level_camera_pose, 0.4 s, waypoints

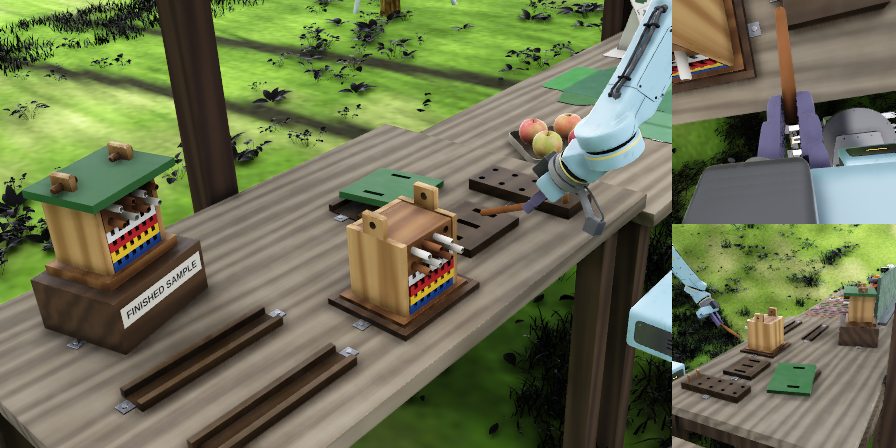R 278 617 1173, -46 76 46, 70 -1 72, 11. Base. Camera 771, -4 47 88, 100 8 0
R569654543454576546570499572011 B500500500

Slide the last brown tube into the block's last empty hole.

R559659509436543563570500572008
